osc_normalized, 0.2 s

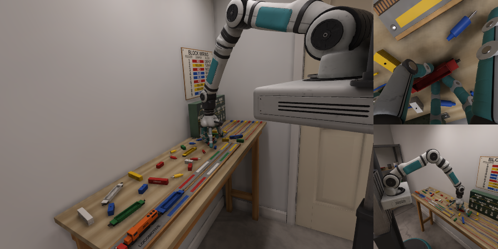R 632 -80 15, 0 0 -100, 88 47 0, 24, tips 0 -20 147, 109 -35 132, 12 16 147, -12 16 147, -111 -36 131. Base. Camera -109 619 370, 78 -57 -24, -60 -79 -9

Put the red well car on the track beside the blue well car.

[0.000, 0.000, 0.000, 0.000, 0.000, 0.000, 0.92, 0.000, 0.024, 0.000, 0.000, 0.000, 0.000, -0.012, -0.017, 0.001, 0.012, -0.016, 0.001, 0.000, 0.000, 0.000, 0.000, 0.000, 0.000]
